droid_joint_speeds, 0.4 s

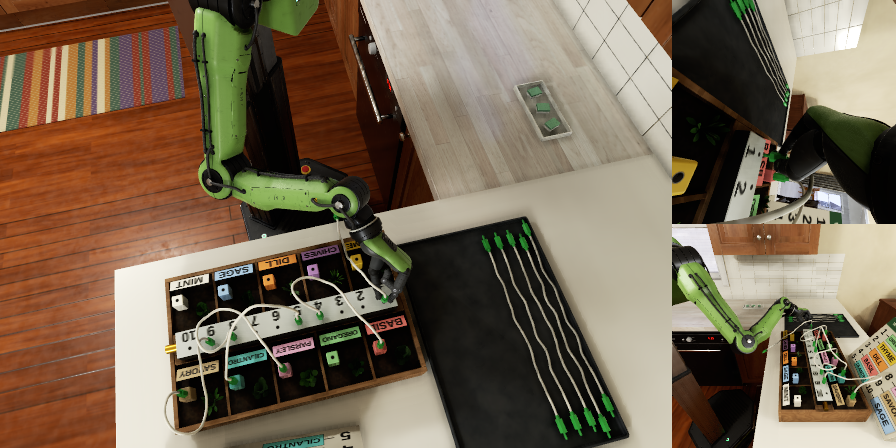R joints 4 36 108 -64 -15, 526 -437 1062, 17 -70 -69, 97 23 1, 0, tips 16 36 124, 16 58 126, 7 45 63, -10 43 56. Torso joints 873. Base. Camera 569 -699 1934, -21 37 -90, 89 45 -2

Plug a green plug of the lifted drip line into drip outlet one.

[-0.01, -0.01, -0.03, 0.04, 0.00, 1.00, 0.000, 0.000, 0.000, 0.000, 0.000, 0.000, 0.000, 0.000, 0.000, 0.000, 0.000, 0.000, 0.000, 0.000, 0.000, 0.000]
